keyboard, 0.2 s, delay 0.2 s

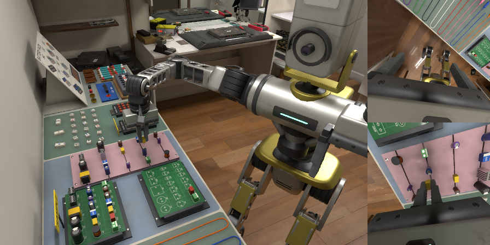R -145 581 738, 0 100 0, -92 0 -40, 11. L 265 313 275, 0 100 0, -75 0 66, 110. Base. Camera 639, 0 57 82, 100 0 0

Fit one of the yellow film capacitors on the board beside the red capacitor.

R> d30 s34 x11
